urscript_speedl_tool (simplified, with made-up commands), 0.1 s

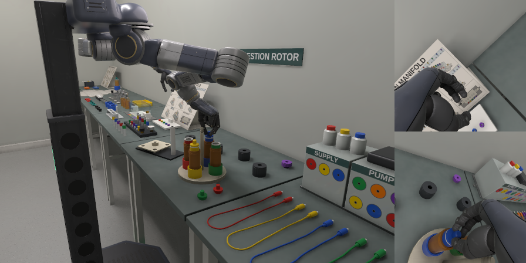R 41 310 1025, 0 100 0, 99 0 -13, 7, tips 15 38 125, 24 61 125, 6 58 125, -10 43 55, -22 42 51. L -163 214 1547, 0 100 0, -93 0 -36, 23, tips 15 -28 124, 24 -66 125, 6 -66 125, -10 -40 66, -22 -39 60. Base. Camera 1245, 0 29 96, 100 1 0

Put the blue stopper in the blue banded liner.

right: speedl(in_tool([-0.001, -0.003, -0.001, 0.00, 0.00, 0.00]), a=5)
right: rq_move(223)
right: set_thumb([0.000, -0.016, -0.008])
right: set_index([0.002, 0.015, -0.009])
right: set_middle([0.000, 0.026, -0.008])
right: set_ring([0.000, 0.000, 0.000])
right: set_little([0.000, 0.000, 0.000])
left: speedl(in_tool([0.000, 0.003, -0.001, 0.00, 0.00, 0.00]), a=5)
left: rq_move(194)
left: set_thumb([0.000, 0.000, 0.000])
left: set_index([0.000, 0.000, 0.000])
left: set_middle([0.000, 0.000, 0.000])
left: set_ring([0.000, 0.000, 0.000])
left: set_little([0.000, 0.000, 0.000])
set_base([0.000, 0.000, 0.00])
